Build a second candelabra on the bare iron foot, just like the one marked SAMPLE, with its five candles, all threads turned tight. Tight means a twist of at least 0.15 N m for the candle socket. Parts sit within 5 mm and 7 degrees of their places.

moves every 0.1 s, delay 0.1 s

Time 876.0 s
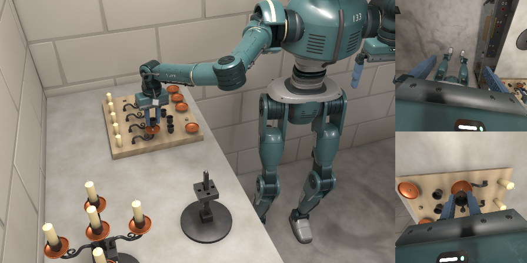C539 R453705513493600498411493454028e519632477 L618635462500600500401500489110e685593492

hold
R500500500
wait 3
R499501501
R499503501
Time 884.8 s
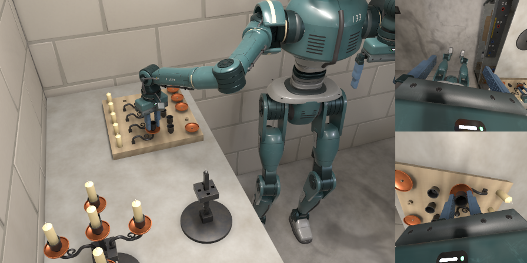C539 R453709513494600498424494435028e519635478 L618635462500600500401500489110e685594492

R500500500499504500500
R500500500498524500500
R500499500497544499500
R500499500497553499500
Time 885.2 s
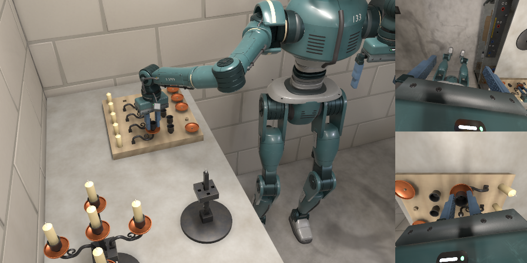C539 R453709513494600498410493456027e519634478 L618635462500600500401500489110e685594492

R500499500497554499500
R500499500496554499500
R500500500496554499500
R500500500497554499500
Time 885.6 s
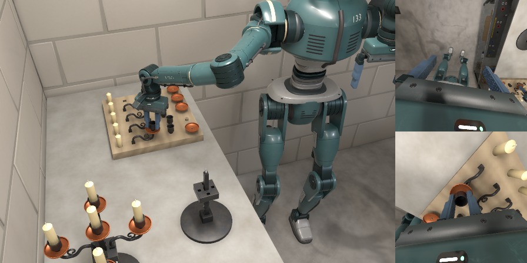C539 R453709513494600497407495536027e518631478 L618635462500600500401500489110e685594492

R500499500497554499500
R500499500497553499500
R500500500497553499500
R500500500497554499500
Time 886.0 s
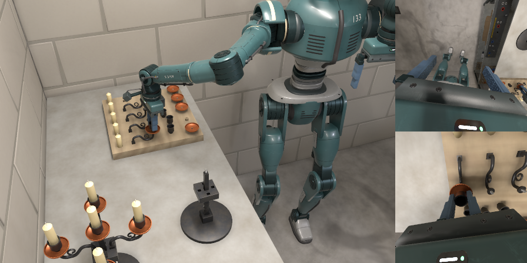C539 R453709513494600498463500593027e517628478 L618635462500600500401500489110e685594492

R500500500497555498500
R500500500496554498500
R500500500497554499500
R500500500497554498500
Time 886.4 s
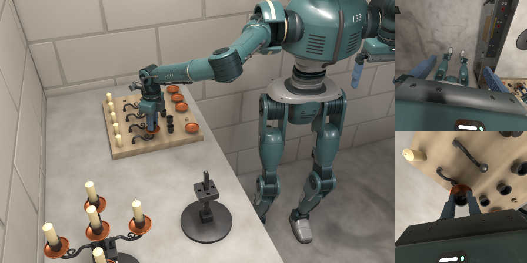C539 R453709513494600497544505590027e516626479 L618635462500600500401500489110e685594492

R500500500497554498500
R500500500497554499500
R500500500497554499500
R500500500496554498500
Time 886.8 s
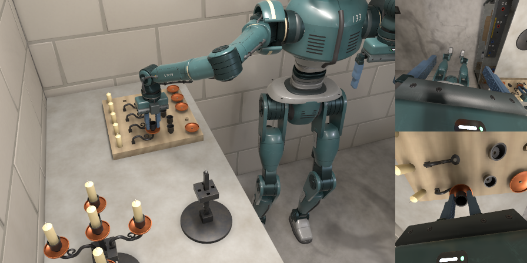C539 R453709513493600498596507528027e516625479 L618635462500600500401500489110e685594492

R500500500496554498500
R500500500497553499500
R500500500497553499500
R500500499497554498500
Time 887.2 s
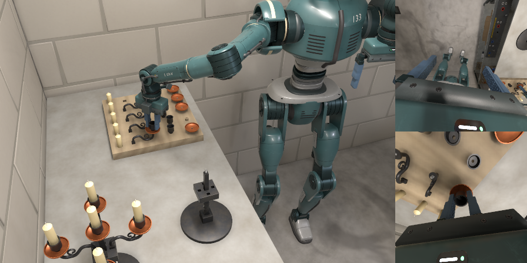C539 R453709513493600498585504448027e515624479 L618635462500600500401500489110e685594492

R500500500497554498500
R500500500497555499500
R500500500497554499500
R500500500496554499500
